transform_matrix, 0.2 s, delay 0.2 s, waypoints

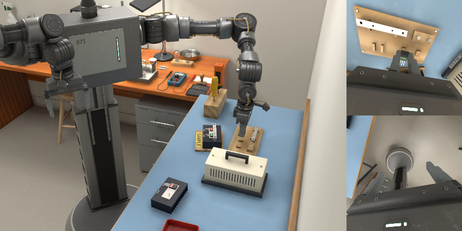R 347 -173 308, 0 0 -100, 0 -100 0, 110. L 427 507 56, 0 0 -100, 70 -72 0, 19. Base. Camera 1478 -300 941, -77 36 -52, 42 91 -1
right matrix: 1.000 0.000 0.000 0.347 0.000 -1.000 0.002 -0.173 0.000 -0.002 -1.000 0.308; gripper: 0.110
left matrix: 0.719 0.695 0.001 0.427 0.695 -0.719 -0.004 0.507 -0.002 0.003 -1.000 0.056; gripper: 0.019
base: 0.000 0.000 0.000

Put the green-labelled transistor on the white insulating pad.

right matrix: 1.000 0.000 0.001 0.346 0.000 -1.000 0.002 -0.173 0.001 -0.002 -1.000 0.307
left matrix: 0.713 0.702 0.000 0.440 0.701 -0.713 -0.003 0.491 -0.002 0.001 -1.000 0.113; gripper: 0.015
